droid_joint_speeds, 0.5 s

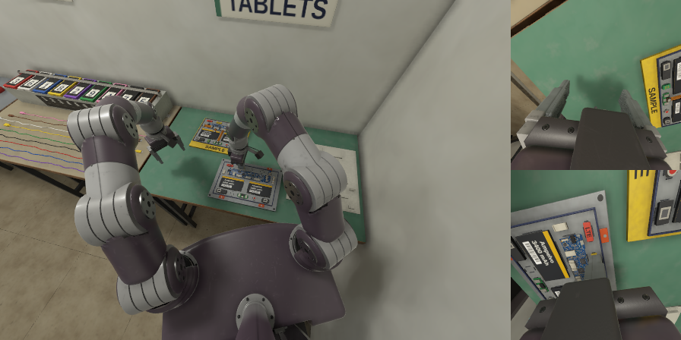R joints -20 36 23 89 0 33 -44, 458 -45 30, 0 0 -100, 90 -43 0, 0. L joints 6 40 19 71 0 50 23, 547 243 86, 1 0 -100, 50 -87 1, 94. Torso joints 677. Base. Camera 10 -13 718, 51 -11 -85, -21 -98 0

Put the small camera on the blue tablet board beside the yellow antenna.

[0.11, -0.26, 0.05, 0.25, 0.00, -0.05, -0.10, 0.71, 0.00, 0.00, 0.00, 0.01, 0.00, -0.01, 0.00, 0.00, 0.001, 0.000, 0.000, 0.000]
